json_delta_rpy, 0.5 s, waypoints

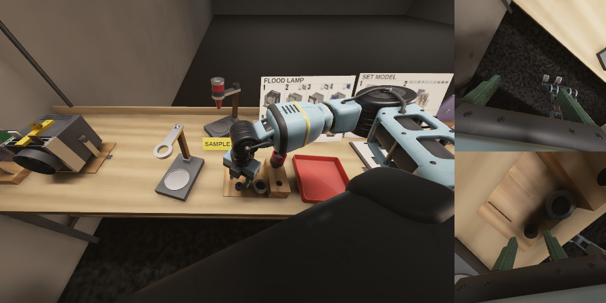R 419 -182 864, 0 -1 -100, -83 -56 1, 50. L 412 467 1143, 0 0 -100, 0 -100 0, 110. Base. Head -22 48. Camera 170 -30 1345, 61 -25 -75, -38 -92 0

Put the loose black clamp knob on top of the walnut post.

{"right": {"position": {"x": -0.5, "y": 0.1, "z": -43.4}, "rotation": {"roll": 0.0, "pitch": 0.0, "yaw": -1.5}}, "base": {"forward": -0.1, "left": 0.0, "turn_left": 0.0}, "head": {"pan": 0.1, "tilt": 0.0}}
